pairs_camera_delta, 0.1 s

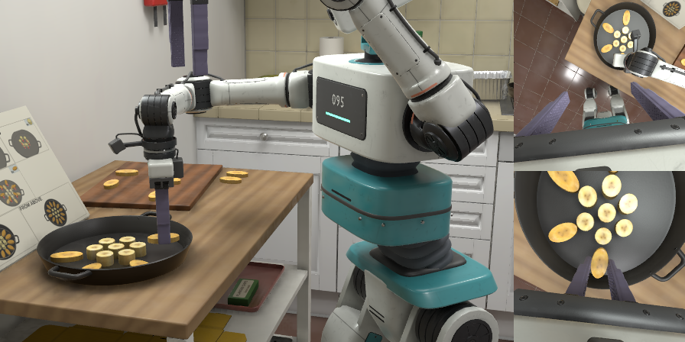R -191 130 1483, 1 96 26, -15 -26 95, 33. L -122 -190 1287, 1 97 26, -37 -24 90, 128. Base. Camera 556, -1 -97 -26

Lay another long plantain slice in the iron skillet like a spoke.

R: position x=+0 y=+20 z=+6 rotation rx=-0.2 ry=-0.5 rz=+0.4 grip=-4 | L: position x=+0 y=+0 z=+0 | base forward=+0 left=+0 turn_left=+0.0
